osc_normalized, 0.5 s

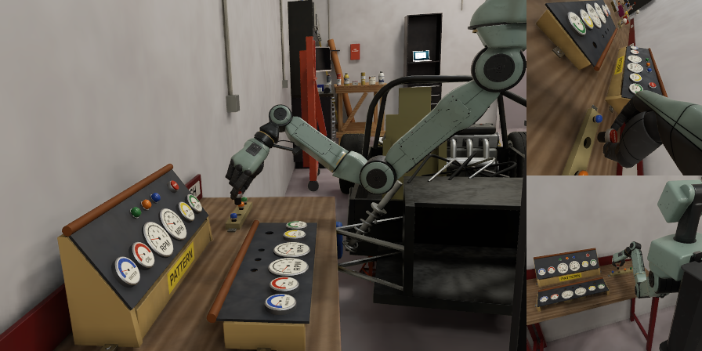R 769 -131 94, 45 -20 -87, 40 91 0, 12, tips 20 35 148, 21 79 150, 8 54 75, -14 51 67. Base. Camera 629 1192 450, 5 -97 -23, -100 -3 -5

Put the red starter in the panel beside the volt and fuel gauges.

[-0.235, 0.580, 0.105, 0.003, 0.005, -0.225, 1.00, 0.000, 0.000, 0.000, 0.000, 0.000, 0.000, 0.000, 0.000, 0.000, 0.000, 0.000, 0.000, 0.000, 0.000, 0.000]
